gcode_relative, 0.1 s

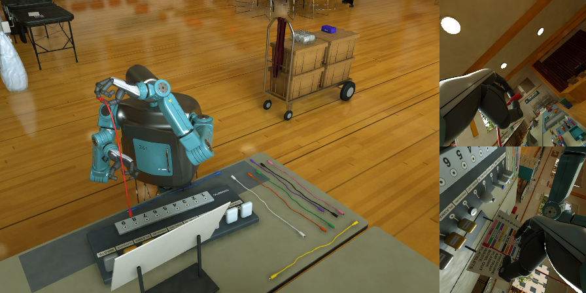R 468 35 302, 85 31 -43, -34 94 0, 29, tips 16 16 107, 16 77 108, 6 43 74. L 517 23 679, 69 -58 -44, -34 28 -90, 2, tips 19 -34 107, 20 -56 107, 6 -45 63. Base. Camera 1539 774 1244, -81 -25 -53, -30 96 0

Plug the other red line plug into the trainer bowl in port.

T1 G91 G1 X10.6 Y8.8 Z-11.3 A0.0 B0.0 C0.0 S29.1
T2 G91 G1 X0.0 Y0.0 Z0.0 A0.0 B0.0 C0.0 S0.5
